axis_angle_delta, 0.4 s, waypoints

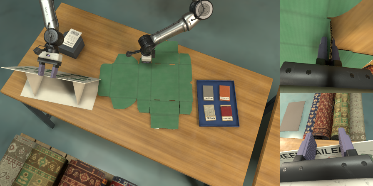R 826 -85 291, 90 16 -41, 18 -98 0, 49. L 445 258 35, 0 0 -100, -94 -35 0, 3. Base. Camera 1195 554 1449, -36 -16 -92, -39 92 -1

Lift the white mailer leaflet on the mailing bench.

right position: 0.2 0.0 -0.9; rotation: -0.51 -0.50 -0.70 0.1
left position: 0.0 0.0 0.0; rotation: -0.80 -0.22 -0.56 0.1; gripper: 0.0
base: 0.0 0.0 0.0
